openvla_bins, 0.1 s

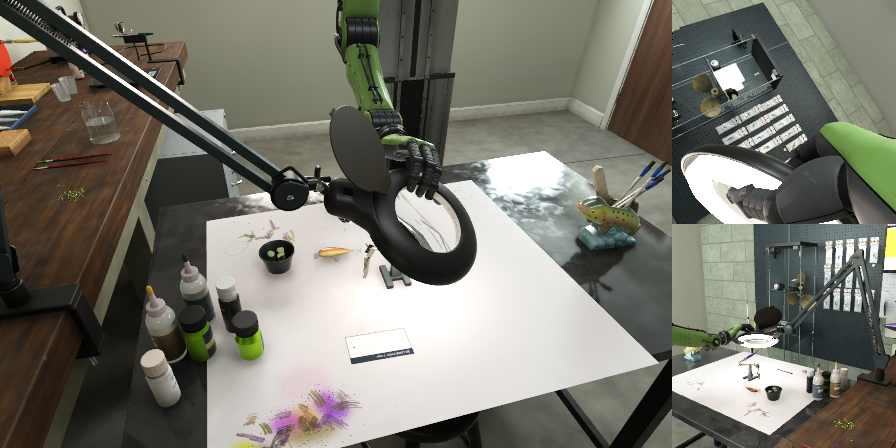R 136 -45 721, -8 93 -36, 42 -30 -86, 21, tips 58 36 118, 21 73 125, 4 72 123, -15 75 122. Camera 582, -3 -81 -58

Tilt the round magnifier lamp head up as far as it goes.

128 128 128 129 132 122 22 128 128 128 128 128 128 128 128 128 128 128 128
